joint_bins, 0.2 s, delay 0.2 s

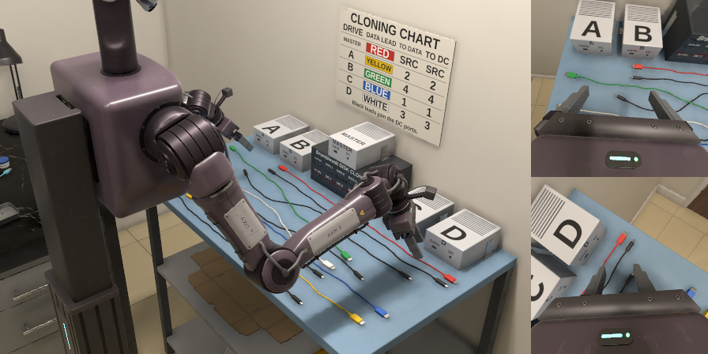R joints 18 21 -2 88 -25 -84 75, 596 -372 90, 34 -32 -88, -77 -64 -6, 50. L joints -3 19 14 114 -55 -61 53, 533 304 125, 65 0 -76, 0 -100 0, 110. Torso joints 792. Base. Camera -398 -1091 995, 51 69 -52, 80 -60 -1

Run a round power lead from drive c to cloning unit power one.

159 126 111 79 152 126 147 66 128 128 128 128 128 128 128 255 128 128 128 128
